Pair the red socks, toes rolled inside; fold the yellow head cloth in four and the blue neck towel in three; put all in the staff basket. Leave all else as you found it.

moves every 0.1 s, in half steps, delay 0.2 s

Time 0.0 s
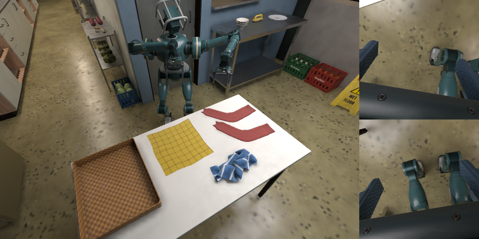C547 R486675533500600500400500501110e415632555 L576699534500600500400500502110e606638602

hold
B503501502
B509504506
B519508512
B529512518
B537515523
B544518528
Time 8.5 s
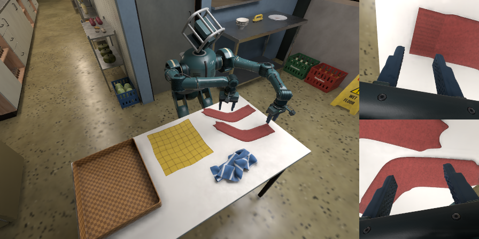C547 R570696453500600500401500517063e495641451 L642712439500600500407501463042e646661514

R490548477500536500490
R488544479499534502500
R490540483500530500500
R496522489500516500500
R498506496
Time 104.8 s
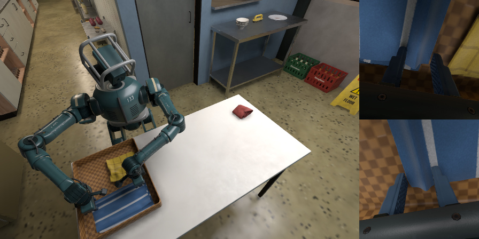C547 R389722319496600507549508413038e332651358 L437723348496600507451492587038e492663398

R500498500 L500500500
hold
R500494500 L499494502
R500466500 L500464500
R500434500 L502428501500498500503
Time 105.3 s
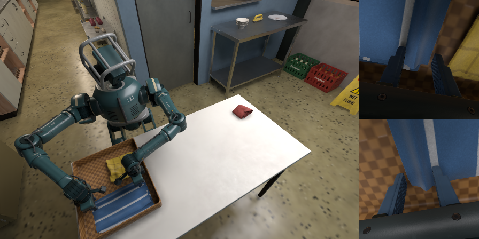C547 R389722319497600504549505413038e330651359 L437723348497600504451495587037e493663398

R500412497 L507406508500496500500
R497404490500500500505 L518404516498494499507e517444518
R488410473498500499500 L540420533497486498500
R476420452497500498506 L561438551496478495507
R470434437497500498500 L573454563495472494500
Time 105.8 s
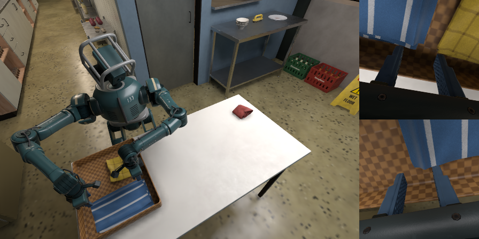C547 R389704318497600504549505413041e330644361 L439704350497600503449496586048e495653400

R468446436497500498503 L578464566494470495507
R472460444496500499500 L581470566492470497500
R480474457496500499500 L582476567492470497507e569488577
R488488476 L584482568494470495500e566490585
R496496492 L585488569494470495505e561498591
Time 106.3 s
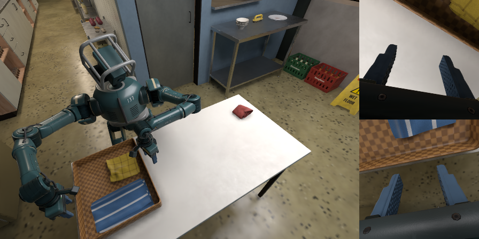C547 R381687303500600501549501413050e335640361 L459691366502600496429504570062e515646417

L585494569494470498500
L585500569493468500506
L585502569493466500500
L585502569493466500505
L587502568491464498500
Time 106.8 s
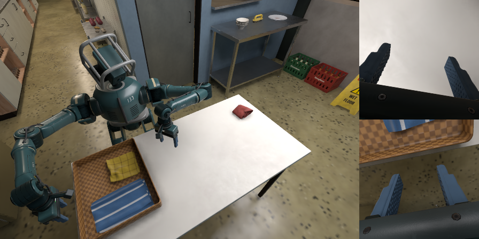C547 R380685300500600501549500413050e336640360 L482688386506599489412510546080e531647443

L587502568490464500505
L585502569492464501500
L585504569492464501505
L585504569492464501500
L585504569490466503504
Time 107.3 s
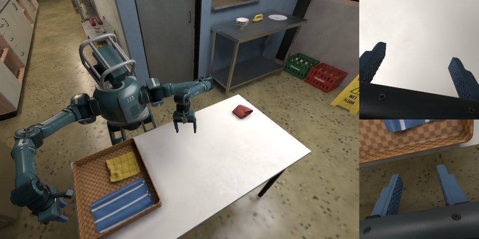C547 R380685300500600500549500413050e336640360 L505688405510598483402512513090e537658475

L587504568490466503500e467548593
L585504567490466503504e466548582
L584504568490468503500e463544569
L585504569492470504503e461532565
L584504568492472504500e460510560
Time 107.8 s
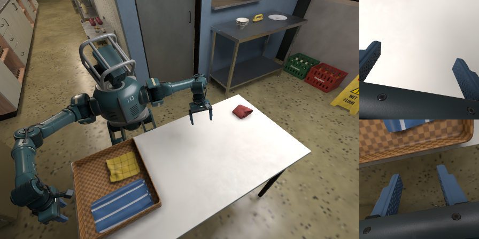C547 R380685300500600500549500413050e336640360 L529689424514596477403509478103e529671503

L584506568492474504503e461504555
L584506568493478502500e463498549
R500500500 L585506567493480502500
L585506567494484501500
L584506568497490500500
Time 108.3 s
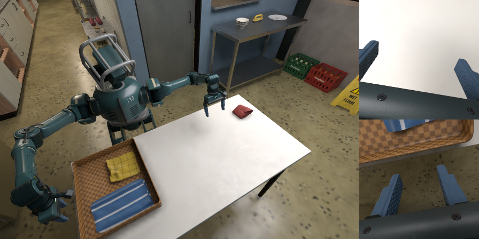C547 R380685300500600500549500413050e336640360 L552691443516595473411502454109e518675519

L584510568497494500500e494506505
L584514568e501504498
L582522564e508498493
L580528563
L577532561
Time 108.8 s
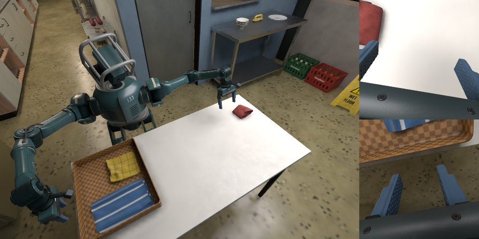C547 R380685300500600500549500413050e336640360 L576693462517594470416498446109e515675522

L572536557
L559532545
L543524533
L524512515
L508504503
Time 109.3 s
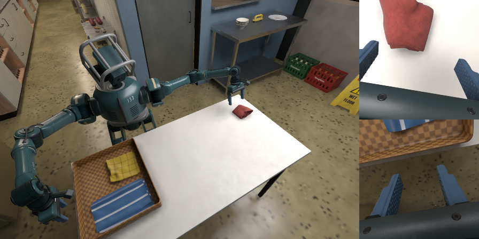C547 R380685300500600500549500413050e336640360 L596702479517594471416498446109e519673518

hold
hold
L510528487500494500500
L520556477499490502500
L522572471499490502500
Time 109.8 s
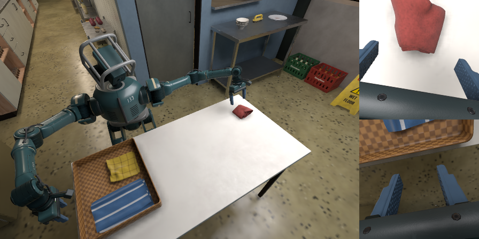C547 R380685300500600500549500413050e336640360 L599704481518594471416499446109e520673517

L520574473
L516562479
L510546487
L505524494
hold
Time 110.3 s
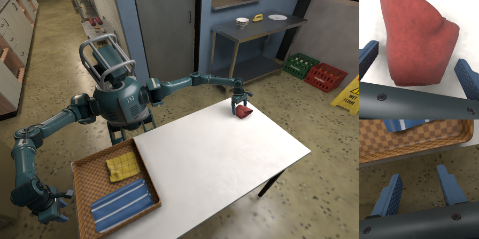C547 R380685300500600500549500413050e336640360 L604722474518594471419498441109e523675513

L498500499
hold
L500500500500498500483
hold
L501500498500500500466
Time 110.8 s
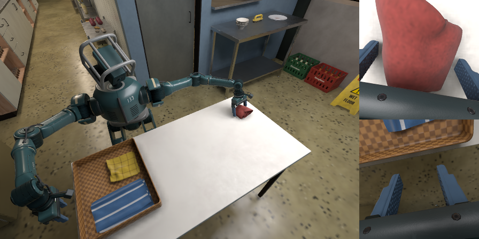C547 R380685300500600500549500413050e336640360 L604724473518594471419498441109e523675513

L500500500
L499500502500500500490
L502502501500500500490
L501502498500500500490
L500504500500500500490
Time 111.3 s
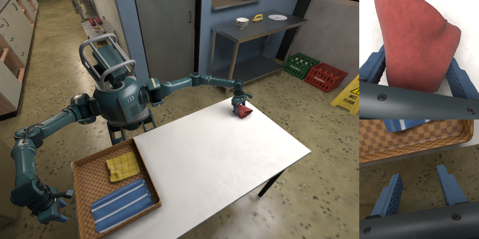C547 R380685300500600500549500413050e336640360 L604724473519594471420498441079e523675513

L499504502500500500490
L500504503500500500490
L502504501500500500490
L500504497500500500490
L500504497500500500490
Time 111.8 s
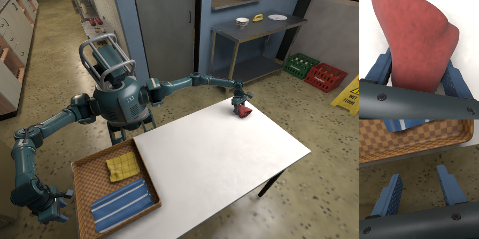C547 R380685300500600500549500413050e336640360 L605725473519594471420498441058e523675513

L498504496500500503490
L498504496500500503490
L498504496499500502490
L500504497497500500490
L498504499499502502490
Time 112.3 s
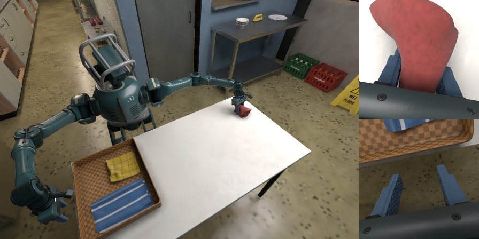C547 R380685300500600500549500413050e336640360 L605725473519594472420499440036e523675513

L498504499499502502490
L498504496499500502493
hold
hold
hold
